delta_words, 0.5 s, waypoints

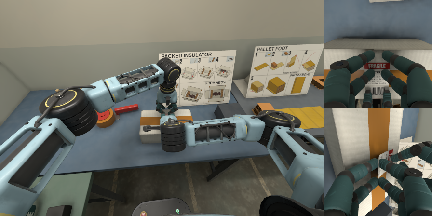R 23 471 310, -3 73 68, -3 -68 73, 0, tips 19 -5 131, 19 7 130, -19 6 131, -19 -6 131. L 21 472 382, 0 100 1, 100 0 3, 10, tips 19 14 131, 19 -13 131, -19 -13 131, -19 13 131. Base. Head -6 50. Camera 1410, 0 77 64, 100 0 0

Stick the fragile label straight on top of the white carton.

R near 1 tipaway 0 open 2t500496500i500504500m500505500r500496500 L left 1 down 11 near 1t500501500i500500500m500500500r500501500 B500500500
